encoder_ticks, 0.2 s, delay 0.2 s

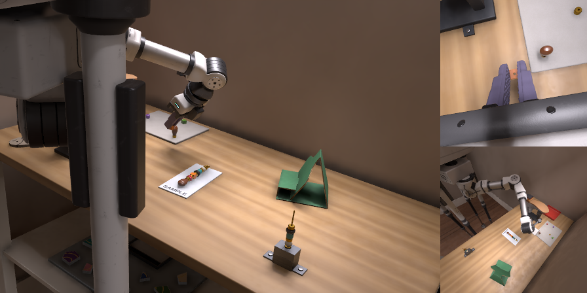R joints -33 101 108 94 109 96 -131, 816 18 79, 21 57 -80, 94 -34 1, 12. Torso joints 625. Base. Camera -351 -400 572, 89 20 -41, 26 -96 9
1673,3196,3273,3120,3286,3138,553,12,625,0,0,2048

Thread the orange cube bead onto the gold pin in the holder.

1662,3232,3243,3334,3309,3125,549,0,625,0,0,2048
